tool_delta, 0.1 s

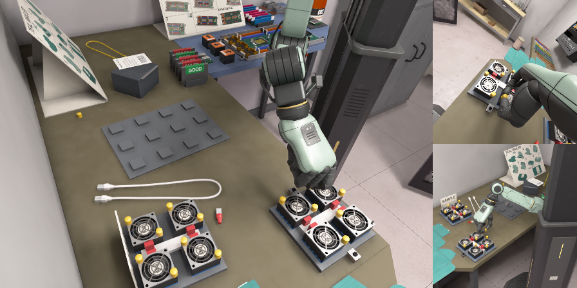R 225 513 436, 1 100 6, 49 5 -87, 1, tips 22 41 128, 25 69 131, 8 54 76, -13 52 68. Base. Camera 594, 4 69 73, 100 -5 0

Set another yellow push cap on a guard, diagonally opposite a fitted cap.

R526549499498501498499t501504499i501496498m500499501r500500500 B500500500
